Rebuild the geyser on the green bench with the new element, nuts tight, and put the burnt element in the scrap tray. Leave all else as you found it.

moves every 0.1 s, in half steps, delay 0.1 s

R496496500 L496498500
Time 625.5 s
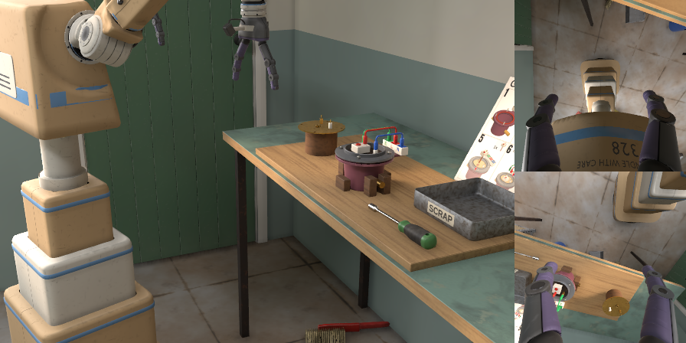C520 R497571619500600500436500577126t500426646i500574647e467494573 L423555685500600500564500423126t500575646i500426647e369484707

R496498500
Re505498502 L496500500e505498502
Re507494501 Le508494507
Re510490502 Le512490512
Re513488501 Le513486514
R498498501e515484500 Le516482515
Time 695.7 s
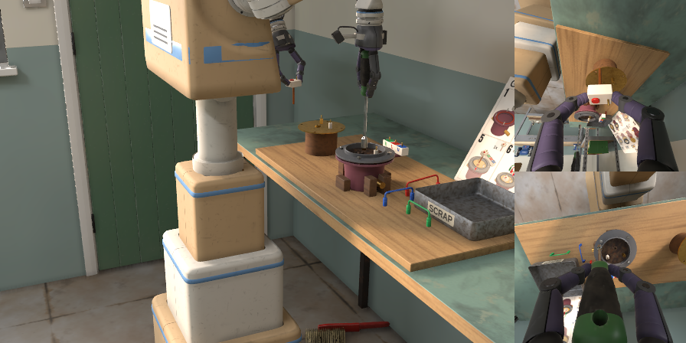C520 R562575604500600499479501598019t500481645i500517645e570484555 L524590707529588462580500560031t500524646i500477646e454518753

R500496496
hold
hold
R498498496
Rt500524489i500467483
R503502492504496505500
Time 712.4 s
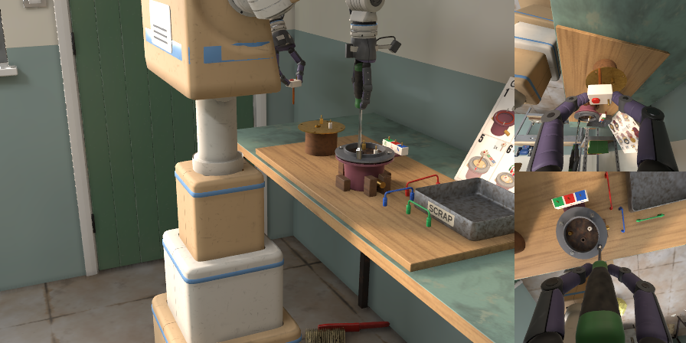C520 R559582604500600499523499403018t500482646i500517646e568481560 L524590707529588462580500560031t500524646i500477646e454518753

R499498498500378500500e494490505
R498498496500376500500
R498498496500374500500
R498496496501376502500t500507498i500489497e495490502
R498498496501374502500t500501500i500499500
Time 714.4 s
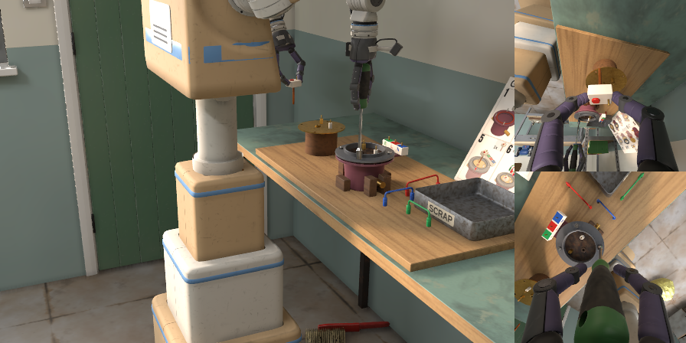C520 R559582604500600500444500417039t500472646i500528647e570483559 L524590707529588462580500560031t500524646i500477646e454518753

R498498496500626500500
R498498496500624500500e505510498
R498498496500624500500
R498498496500624500500
R499498498502626499500e504510498
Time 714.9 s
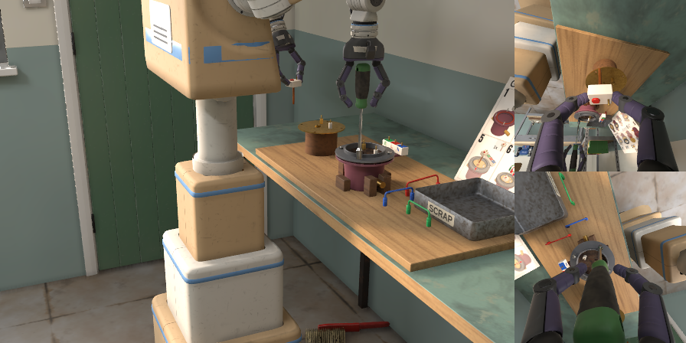C520 R559582604500600499401500511039t500472646i500528647e571485558 L524590707529588462580500560031t500524646i500477646e454518753

R499498498500622500500
R497498497500624500500
R497498497500624500500e504510500
R498498496500624500500
R498498496500622500500t500505500i500495500
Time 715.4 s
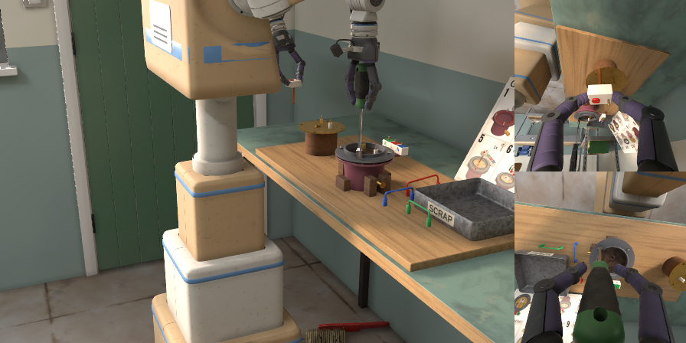C520 R559582604500600500465500594039t500472646i500528647e572488558 L524590707529588462580500560031t500524646i500477646e454518753

R498498496500624500500e504510498
R498498496499604498500t500505500i500495500
R499498498499556498500t500505500i500495500
Rt500505500i500495500
Rt500505500i500495500
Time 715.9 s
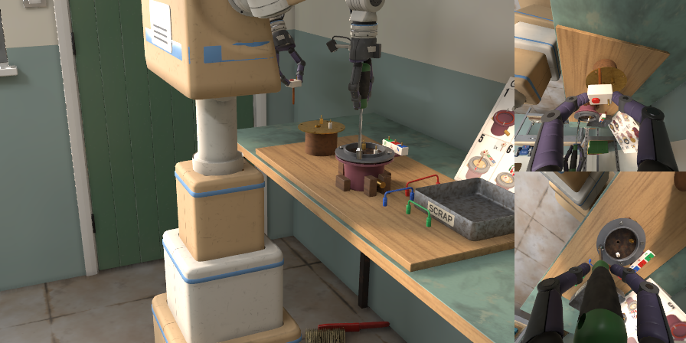C520 R559582604500600499552501586028t500478646i500522647e573489558 L524590707529588462580500560031t500524646i500477646e454518753

Rt500501500i500499500
R498498496502478499500t500504499i500493498
R498498496502432499500t500507497i500488496
R498498496500394500500i500489496e496490502
R498498496500376500500t500508497i500489496
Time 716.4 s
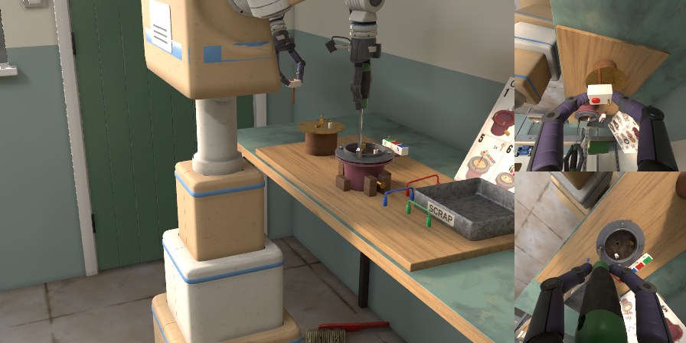C520 R559582604500600500535500594023t500480646i500520647e573489557 L524590707529588462580500560031t500524646i500477646e454518753

R498498496500374500500t500507498i500490497
R498498496500374500500t500506498i500491497e496490502
R498498496499374498500
R498498496499376498500
R498498496500376500500i500492498
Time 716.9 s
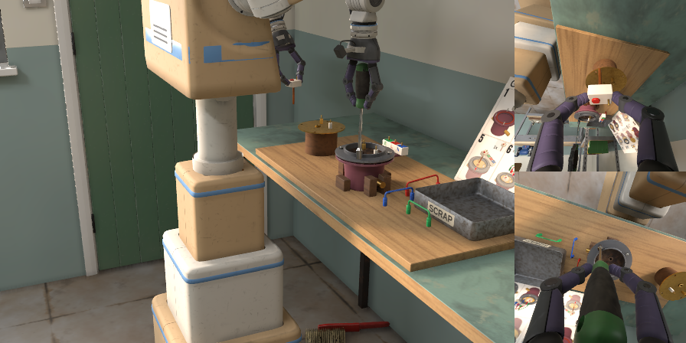C520 R559582604501600500432500574022t500481646i500519646e571486558 L524590707529588462580500560031t500524646i500477646e454518753

R498498496500376500500e496490500
R498498496502378499500
R499496498501378497500
R501498497499376498500t500505499
R500498496499376498500e495490504
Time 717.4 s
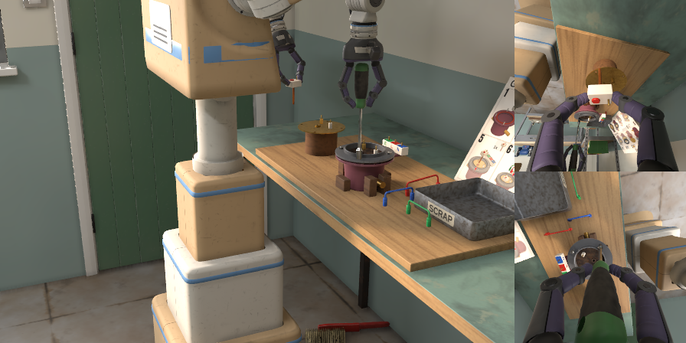C520 R559582604501600501403501474022t500481646i500520647e571485557 L524590707529588462580500560031t500524646i500477646e454518753

R498498496500374500500
R497498499500376500500
R499498498500376500500e496492502
R499498498502378499500
R498498496502376499500
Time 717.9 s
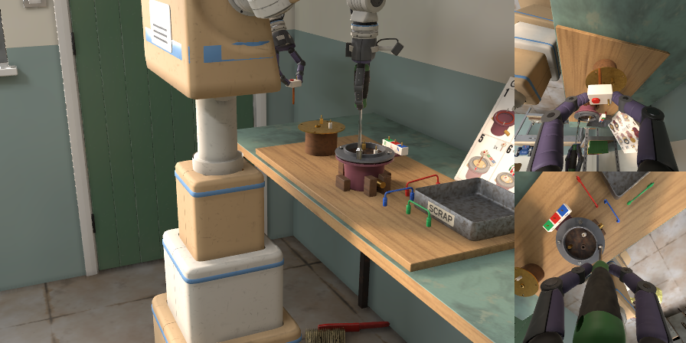C520 R559582604500600501479501402022t500480646i500520647e570482558 L524590707529588462580500560031t500524646i500477646e454518753

R498498496502374499500e494490505
R499498498499376498500
R499498498499378498500
R497498499500374500500
R498498496500376500500
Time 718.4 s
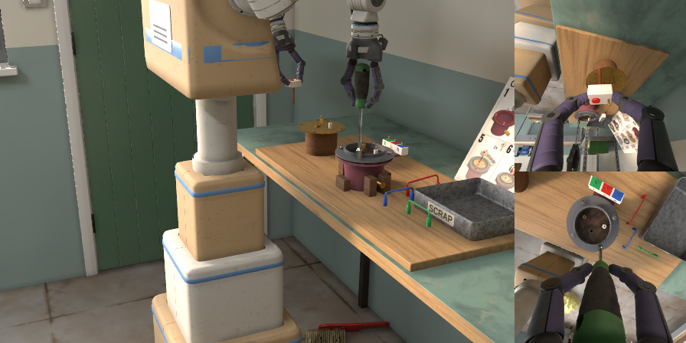C520 R559582604499600500578501437022t500480646i500520647e568480560 L524590707529588462580500560031t500524646i500477646e454518753

R498498496500374500500t500503499i500496499e493488508
R498498496500374500500t500501500i500499500
R497498497500418500500t500498500i500502500
R497498497502510499500t500496500i500504500 Lt500488496i500516495
R498498496502588499500t500491500i500508500e505506496
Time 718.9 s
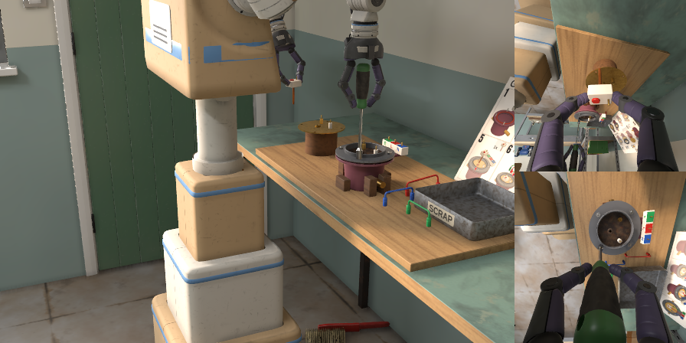C520 R559582604499600500595501531024t500480646i500521647e566477561 L524590707529588462580500560031t500524646i500477646e454518753

R500498496500622500500
R501498497500626500500t500495500
R499498498500626500500i500501500
R497498497500624500500e505508498
R498498496500622500500t500501500
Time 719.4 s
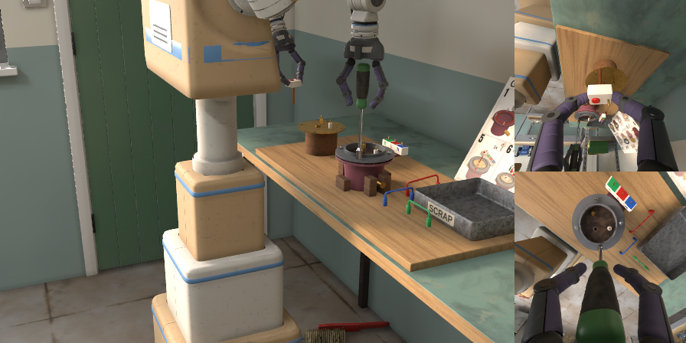C520 R559582604499600500581501441040t500471646i500528647e568480560 L524590707529588462580500560031t500524646i500477646e454518753

R498498496502624499500
R498498496502624499500
R498498496500624500500e503508501
R499498498498624501500
R499498498500622500500
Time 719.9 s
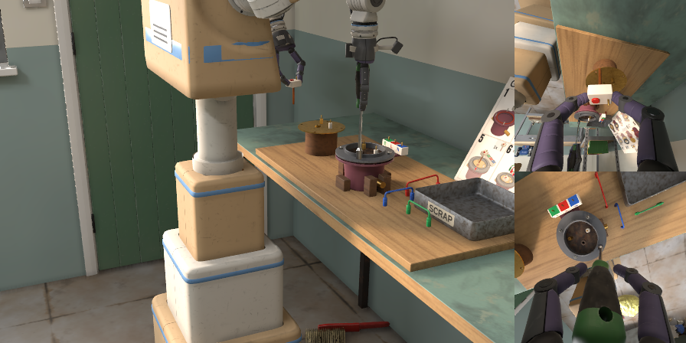C520 R559582604500600501485501401039t500472646i500528647e569482558 L524590707529588462580500560031t500524646i500477646e454518753

R497498497500626500500
R498498495501624502500e504508498
R498498496501622502500
R499498498500624500500
R497498499500626500500
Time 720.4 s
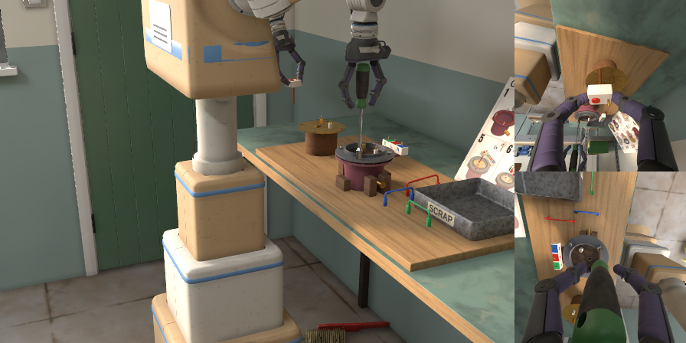C520 R559582604500600501406500467039t500472646i500528647e571484558 L524590707529588462580500560031t500524646i500477646e454518753

R498498496500624500500e504508498
R498498496500622500500
R498498496501626502500
R499498498501624502500e504510498
R498498496500622500500
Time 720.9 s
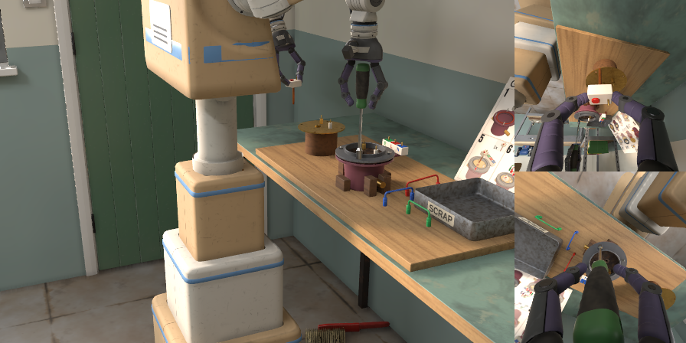C520 R559582604500600500429500570039t500472646i500528647e572487557 L524590707529588462580500560031t500524646i500477646e454518753

R498498496500624500500
R498498496500624500500
R499498498500622500500e505508498
R499498498502602499500t500506500i500494500
R498498496502558499500
